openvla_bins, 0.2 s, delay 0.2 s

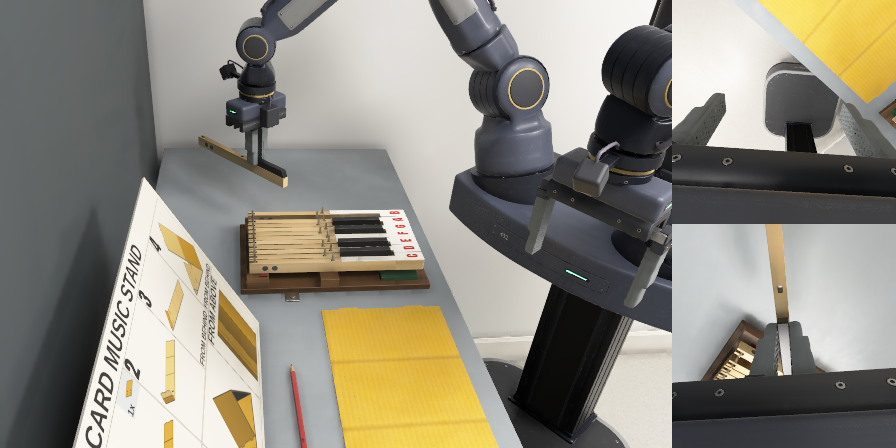R -154 -131 1185, -8 84 54, 64 -37 67, 10. L 273 47 679, -7 84 54, -68 -44 59, 110. Base. Camera 1444, 7 -84 -54

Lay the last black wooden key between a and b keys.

154 137 117 131 104 112 0 128 128 128 128 128 128 255 128 128 128
